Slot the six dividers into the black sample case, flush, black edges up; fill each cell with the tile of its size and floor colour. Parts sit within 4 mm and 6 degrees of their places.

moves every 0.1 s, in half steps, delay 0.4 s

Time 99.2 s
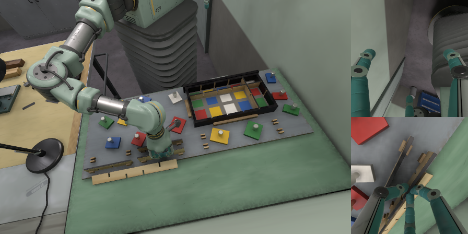C558 R470652305502599488517488402002t500491646i502506645m492507643e405570332 L533578454516592537443539427142t500582647i571459647m429459647e538482488

R501472502507500503500
hold
R499494503
hold
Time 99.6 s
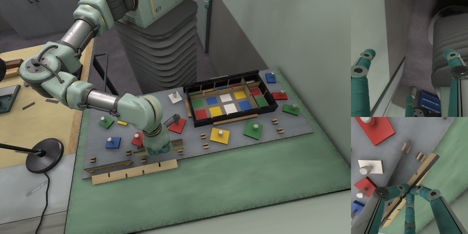C558 R470640305501600498517498401001t500491646i502506645m492506643e405566331 L533578454516592537443539427142t500582647i571459647m429459647e538482488

Ri476478476
R504496509500516500500
R512496521500542500500
R522496531500566500500
R527496540500580500500
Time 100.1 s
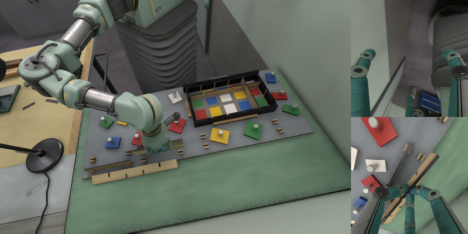C558 R470638305500600500517500401001t500491646i502506645m492506643e406566331 L533578454516592537443539427142t500582647i571459647m429459647e538482488

R529496543500586500500t500526482i477478476
R531496544500586500500
R531498544500588500500
R531496544500588500500
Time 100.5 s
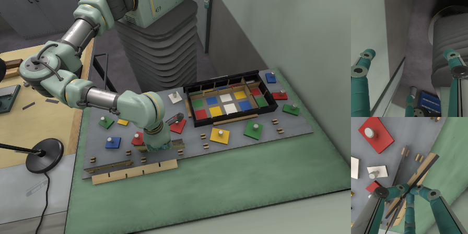C558 R472638308500600500492500400001t500491646i502506645m492506643e407566331 L533578454516592537443539427142t500582647i571459647m429459647e538482488

R528498544500588500500
R531496544500586500500
R529498543500586500500
R531496544500588500500
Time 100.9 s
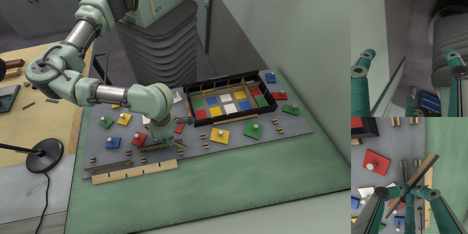C558 R478638315500600500445500416001t500491646i502506645m492506643e410568330 L533578454516592537443539427142t500582647i571459647m429459647e538482488

R531496544500588500500i478477477
R529496546500588500500
R529496543500586500500
R528498544500586500500
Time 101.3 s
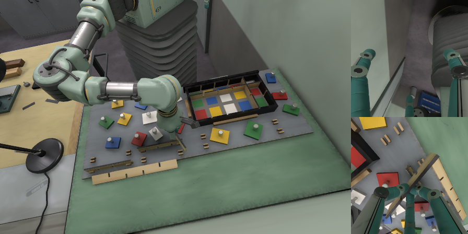C558 R483638321499600500412500453001t500491646i502506645m492506643e414571330 L533578454516592537443539427142t500582647i571459647m429459647e538482488

R529498543500588500500
R531498544500588500500
R529496543501588502500
R531496544501588502500
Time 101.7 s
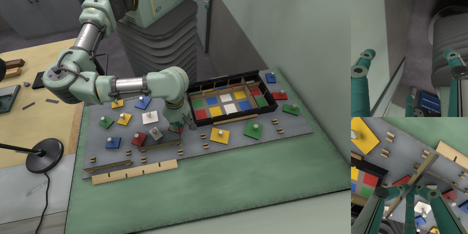C558 R488638328500600500400500502001t500491646i502506645m492506643e418573329 L533578454516592537443539427142t500582647i571459647m429459647e538482488

R529496543500588500500
R529498546500586500500
R529498543500586500500t499527481i479476477
R531496544501586502500
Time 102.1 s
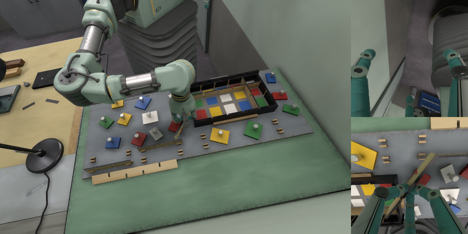C558 R493638335499600501414499550001t500491646i502506645m492506643e424577329 L533578454516592537443539427142t500582647i571459647m429459647e538482488

R531496544499588503500
R529498543499588503500
R531498544498588501500
R529498543500588500500
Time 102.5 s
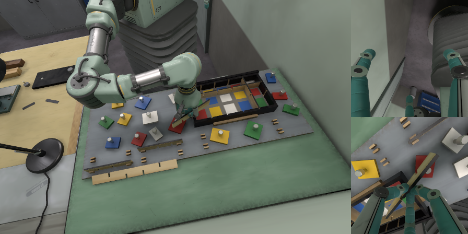C558 R498638342500600501449499586001t500491646i503506645m492506643e430582330 L533578454516592537443539427142t500582647i571459647m429459647e538482487

R529496543500586500500t499527481i480476478
R529496543500586500500
R529496546501586502500e547518512
R529498546499588503500e545506508
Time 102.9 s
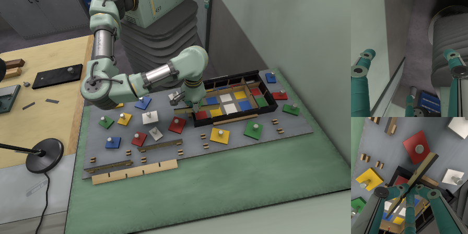C558 R503638349499600501497499600001t500491646i503506645m492506643e437586331 L533578454516592537443539427142t500582647i571459647m429459647e538482487

R529498546499588503500e547500509
R531498544498588501500e546500510
R529498543500588500500e546510514
R528502541500586500500t499527480
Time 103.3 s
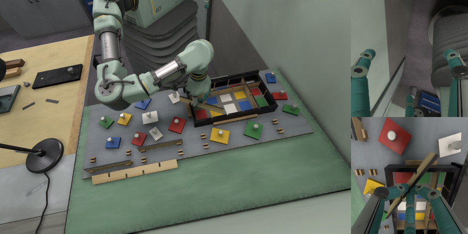C558 R508638356500600502545498589001t500490646i503506645m493506643e444590333 L533578454516592537443539427142t500582647i571459647m429459647e538482487

R527506540500580500500
R525512536500570500500t499527480i481476479
R518514529500554500500
hold
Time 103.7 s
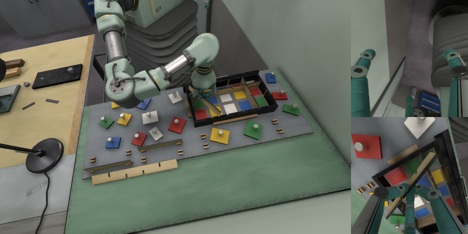C558 R514638363500600501583500556001t500490646i503506645m493506643e451591335 L533578454516592537443539427142t500582647i571459647m429459647e538482487

hold
R501498504
hold
Rt499528480
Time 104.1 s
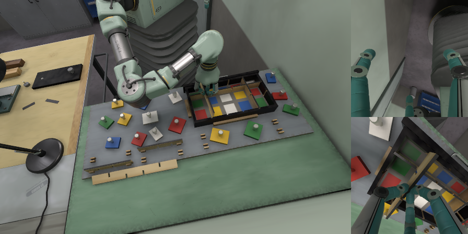C558 R518640368500600502598500520001t500491645i503506645m493506643e456596338 L533578454516592537443539427142t500582647i571459647m429459647e538482488

R498498501
R498502501498496501500
R496506501496494501500
R496510501494492502500t499528480i482475480
R497510502
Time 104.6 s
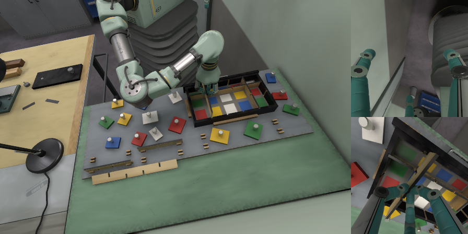C558 R518641369500600502599500517001t500491645i503506645m493506643e456596338 L533578454516592537443539427142t500582647i571459647m429459647e538482488

R499510503498496501500
hold
R502502503t499528480
R499500503t499528480
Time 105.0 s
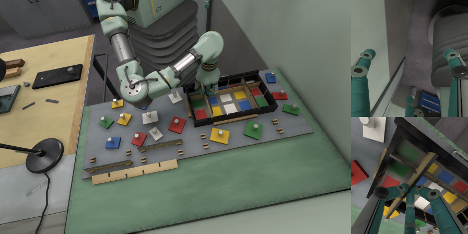C558 R517642368499600499598501521001t500491645i503506645m493506643e456596338 L533578454516592537443539427142t500582647i571459647m429459647e538482488

R497500502t499528480
R496498501t499528479
R494498499
R494500499497500499500
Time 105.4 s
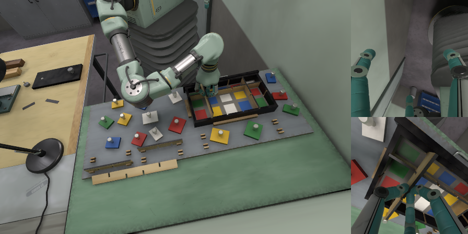C558 R518644369499600499598501522001t500491645i503506645m493506643e457597338 L533578454516592537443539427142t500582647i571459647m429459647e538482488

R497502499t499528479i482475480
R501502502497500499500t499528479
R504502502497500499500t499528479
R505502504t499528479
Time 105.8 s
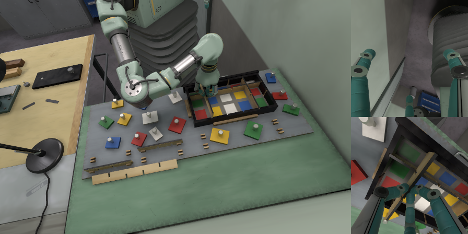C558 R517644368499600499598501522001t500491645i503506645m493506643e456597338 L533578454516592537443539427142t500582647i571459647m429459647e538482488

R502502503t499528479
R501504504t499528479
R498506504497500499500t499528479i483475481
R498510504t499528479
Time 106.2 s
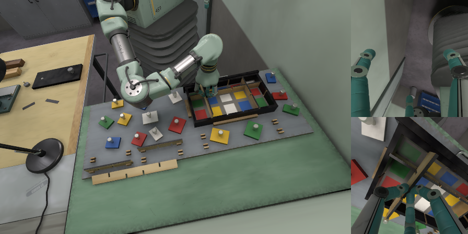C558 R517645368499600498598501522001t500491645i503506645m493506643e456597338 L533578454516592537443539427142t500582647i571459647m429459647e538482488

R498510504t499528479
R497510502t499528479m523484480
R498510501t499528479
R498510501t499528479
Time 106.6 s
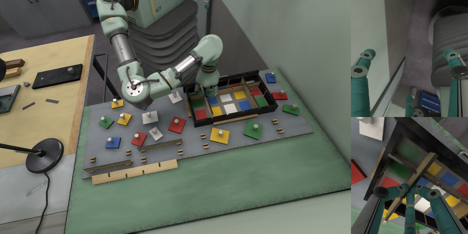C558 R517646368499600497598501521001t500491645i503506645m493506643e457598339 L533578454516592537443539427142t500582647i571459647m429459647e538482488

R498510501t499528479
R499510503t499528479
R499512503t499528479
R499512503t499529479
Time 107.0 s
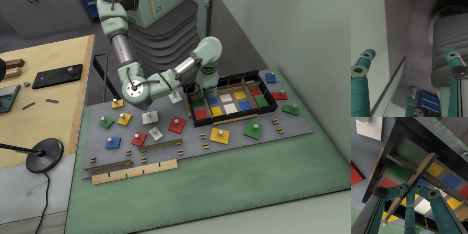C558 R517648368499600496598501521001t500491645i503506645m493506643e456599339 L533578454516592537443539427142t500582647i571459647m429459647e538482488

R498512501t499529479
R498512501t499529478
R498510501t499529478
R499506503t499529478i484475481
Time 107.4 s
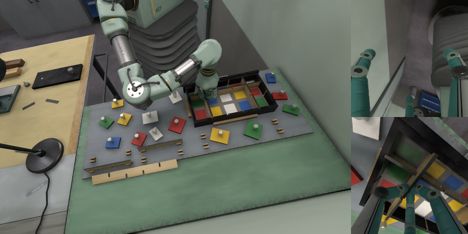C558 R517651368499600496598501521001t500491645i503506645m493506643e456601340 L533578454516592537443539427142t500582647i571459647m429459647e538482488

Rt499529478
Rt499529478
Rt499529479
Rt499529479
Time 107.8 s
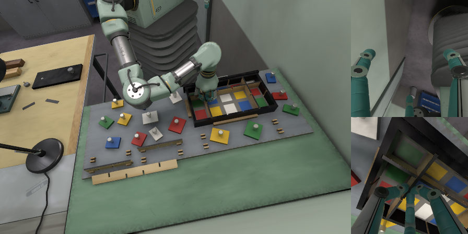C558 R517653368499600496598501521001t500491645i503506645m493506643e455602340 L533578454516592537443539427142t500582647i571459647m429459647e538482488

Rt499526481i483479483m521486482
Rt499513493i493489494m510493493
Rt500499500i501500500m500500501
Rt500498500i502501500m499501500
R498498501t500498500i503501500m498501500
Rt500498499i502501499m498501499
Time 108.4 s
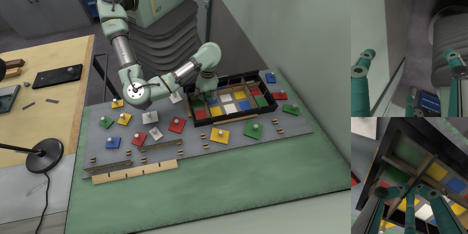C558 R517653368499600496598501521002t500490645i503506646m493506643e455602340 L533578454516592537443539427142t500582647i571459647m429459647e538482488

Rm500500499
Ri502500500m502499500
Ri501500500m502499500
R499480503502500499500
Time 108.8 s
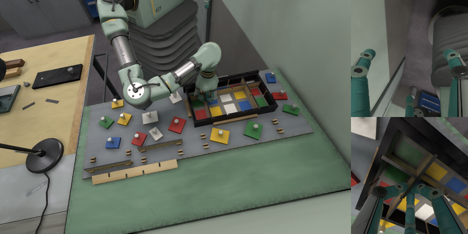C558 R517653368499600496598501522008t500487646i506508646m491508644e455602340 L533578454516592537443539427142t500582647i571459647m429459647e538482488

R498458501504500499500
R498442501
R498440501504500499500t500499501i505501501m498500501
R499454503504500499500t500498501i506501501m496501502
R499472503t500498501i506500501m495501502
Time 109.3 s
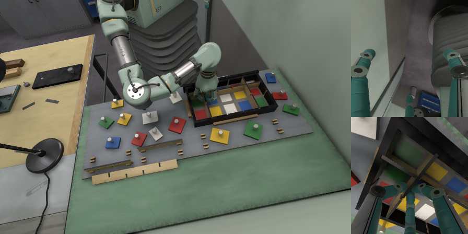C558 R517652368500600497598501522008t500486645i507508645m492507644e455601339 L533578454516592537443539427142t500582647i571459647m429459647e538482488

Rt500498501m495501502
hold
Ri501500500
hold
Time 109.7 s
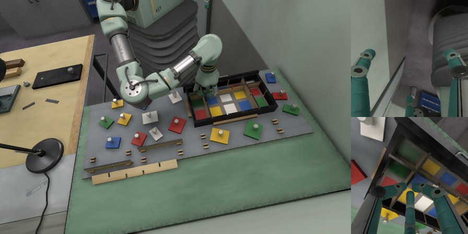C558 R517643368500600500598500522012t500485646i512509646m490508645e456597338 L533578454516592537443539427142t500582647i571459647m429459647e538482488

Rt500498500i502501500m498501501
Rt500487504i512506504m488507504
Rt500465506i531517506m469518506
Rt500450502i546526502m454526502
Rt500449496i545526496m455526496
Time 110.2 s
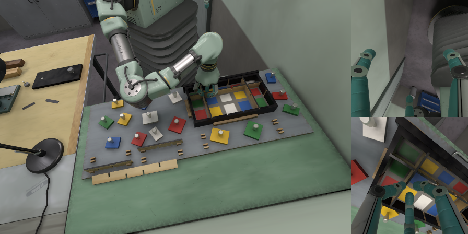C558 R517642368500600500598500522018t500483647i515509646m486508646e456597338 L533578454516592537443539427142t500582647i571459647m429459647e538482488

Rt500468494
Rt500484495
Rt500495498
hold
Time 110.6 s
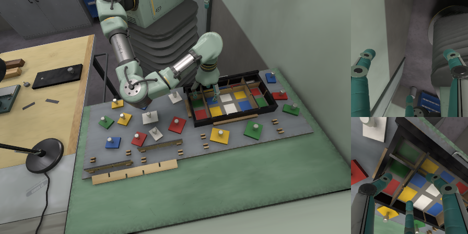C558 R517642368500600500598500522115t500433651i556532651m444532651e456597338 L533578454516592537443539427142t500582647i571459647m429459647e538482488

hold
R486488483501486502500t500505501i497499500m503498500
R474478462504472502500t500514500i490495500m510494500
R460476438506460501500i490494500m510494500
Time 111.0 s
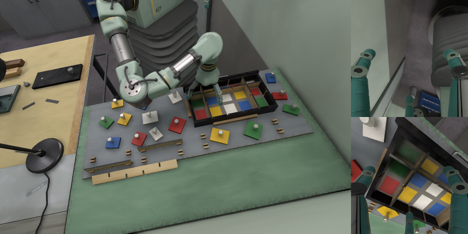C558 R517642368500600500598500522142t500418646i570540647m430541647e456597338 L533578454516592537443539427142t500582647i571459647m429459647e538482488

R449482426507456500500t500509499i491495499m510494499
R443490418507456500500t500506500i491495500m510495500
R440494413506456498500t500505500i490494500m510494500
R440496413506456498500t500505500i490494500m511494500
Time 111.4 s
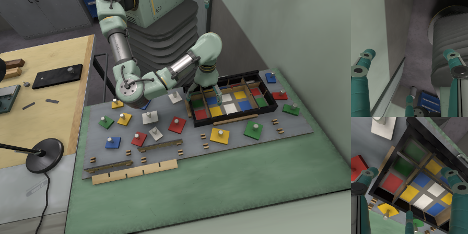C558 R514640363499600502594500534126t500429647i562536647m438535647e451593335 L533578454516592537443539427142t500582647i571459647m429459647e538482488

R440496413506456498500t500506500i490494500m510494500
R440496413508456497500t500508500i490494500m510494500
R440496413508454497500t500508500i490494500m510494498
R440496413508454497500t500509500i490494496m510494494
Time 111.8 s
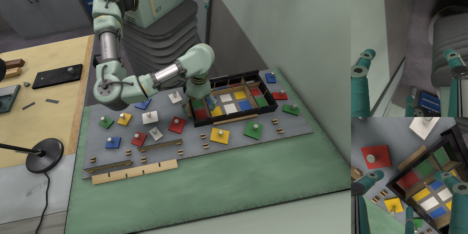C558 R504639349499600506582498557104t500436647i551529647m450529647e437588331 L533578454516592537443539427142t500582647i571459647m429459647e538482488

R440496413506454498500t500509500i490494491m510494490
R440496413506456498500t500509500i494496493m505497494
R440496413507456495500t500511495i496498494m504498494
R440496413507456495500t500512491i497498495
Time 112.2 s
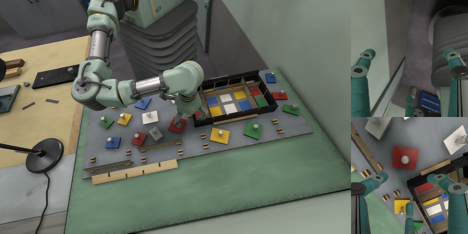C558 R494639334498599510565493576079t500446647i539522646m463521644e425583330 L533578454516592537443539427142t500582647i571459647m429459647e538482488

R442496412507456495500t500510490i498499498m501500499
R440498413507456495500t500508498i492496496m508496496
R441500414507456493500t500498502i499500499m500500499
R442506416507456493500t500500499
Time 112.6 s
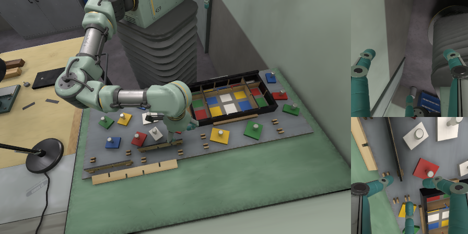C558 R484639319498599514543488590058t500460642i531518637m470517636e418579330 L533578454516592537443539427142t500582647i571459647m429459647e538482488

R446516421507454493500t500503497i498498498m502498499
R456534436507454493500t500502496i502501501m498501501
R467552452507456493500i502501501
R479562473505462494500
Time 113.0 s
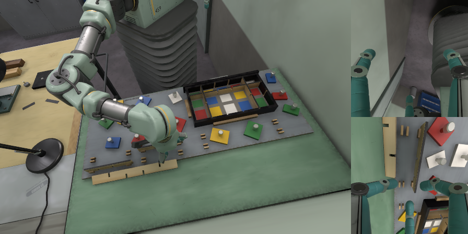C558 R474640304497598518519483597051t500464639i528516635m472516634e415576330 L533578454516592537443539427142t500582647i571459647m429459647e538482488

R490558490505468494500i501501500
R496538498502478496500
hold
hold
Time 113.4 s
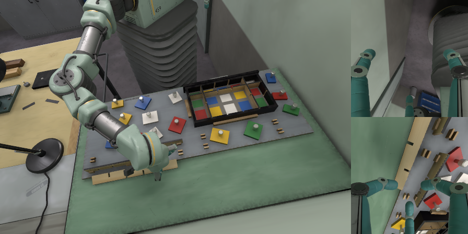C558 R468648295496597522493478597051t500466635i529517635m471517635e419578330 L533578454516592537443539427142t500582647i571459647m429459647e538482488

R498498504500500500500
hold
hold
R499516506
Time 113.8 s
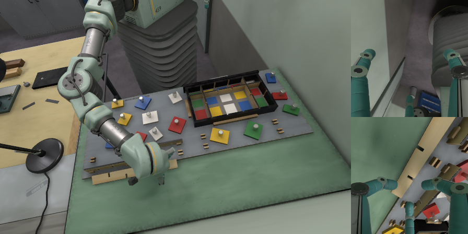C558 R467653294496597523484477596052t500466635i529517635m470517635e421580330 L533578454516592537443539427142t500582647i571459647m429459647e538482488

R501534509
R499550513
R499550513
R499540513
R500524510
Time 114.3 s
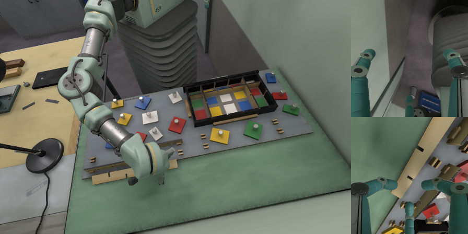C558 R467654294496597523484476596052t500466635i529517635m470517635e421582330 L533578454516592537443539427142t500582647i571459647m429459647e538482488

R500512507
hold
R498502504
R498500504
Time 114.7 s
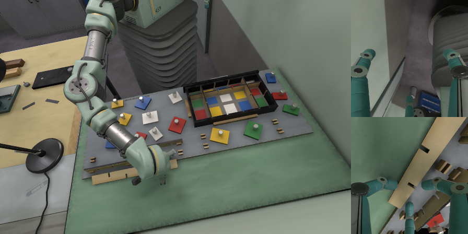C558 R467663296496597523484476596052t500466635i529517635m470517635e422585331 L533578454516592537443539427142t500582647i571459647m429459647e538482488

Rt500506497i496497498m505497498
hold
hold
Rt500498501i501500500m499500500
Rt500501500i498499499m502498499
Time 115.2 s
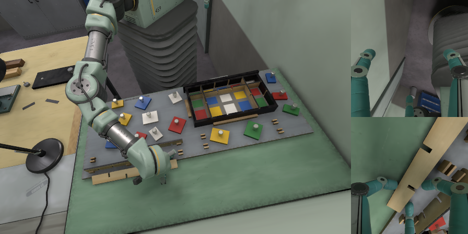C558 R467664296496597523484476596052t500466635i529517635m470517635e422586331 L533578454516592537443539427142t500582647i571459647m429459647e538482488

Ri497498499m503498499
Rt500504497i495497497m505497497
hold
R501496502
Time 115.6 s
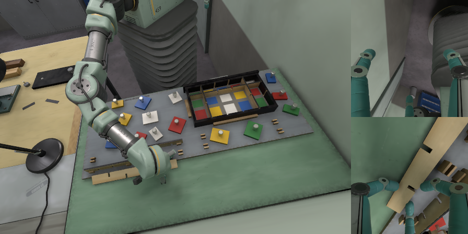C558 R467664296496597523484476596046t500468634i527515633m474516633e422586331 L533578454516592537443539427142t500582647i571459647m429459647e538482488

R502494499
R501494494
R502496489
R503496486
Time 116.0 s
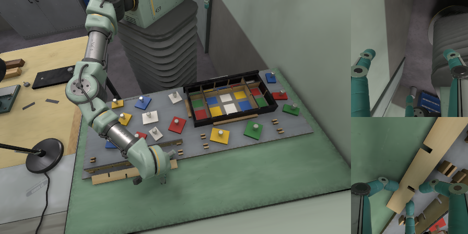C558 R467664296496597523484476596041t500469633i523515631m477515631e422586331 L533578454516592537443539427142t500582647i571459647m429459647e538482488

R504496485497500499500
R503498486494500499500
R503500486489500498500
R501500487483500497500
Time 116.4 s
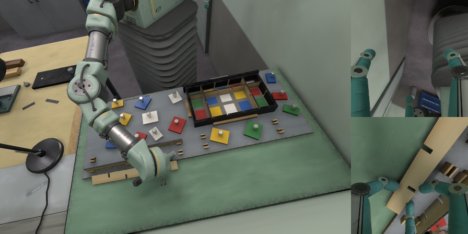C558 R467664294496597523484476596041t500469633i523515631m477514631e424586331 L533578454516592537443539427142t500582647i571459647m429459647e538482488

R501502487481500496500
R502502489481500496500
R502502489481498496500
R502502489481498496500
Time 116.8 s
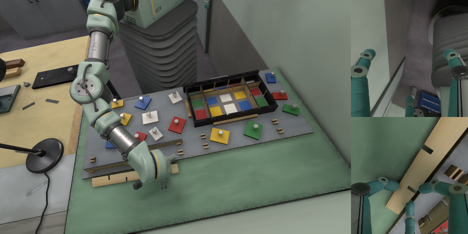C558 R468664291497598518484481597041t500469633i523515631m478514631e424586331 L533578454516592537443539427142t500582647i571459647m429459647e538482488

R502502492481500496500
R501500494483500497500t500502499i499499500m501499500
R501496497t500500501i500499500m500499500
Rt500499501i502500500m499501500
